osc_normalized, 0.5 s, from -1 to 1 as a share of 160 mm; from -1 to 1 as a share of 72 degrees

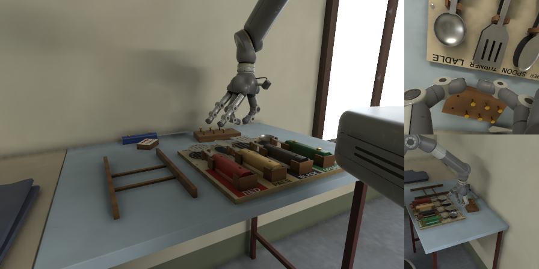R 626 212 75, -6 7 -100, -56 82 9, 16, tips 0 -21 158, 30 123 158, 0 18 160, -30 124 157. Camera -166 371 248, 97 -2 -26, -3 -100 -2

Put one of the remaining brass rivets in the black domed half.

[0.546, 0.355, -0.045, -0.007, -0.002, 0.000, 0.79, 0.000, 0.000, 0.000, 0.000, 0.000, 0.000, 0.000, 0.000, 0.000, 0.000, 0.000, 0.000]
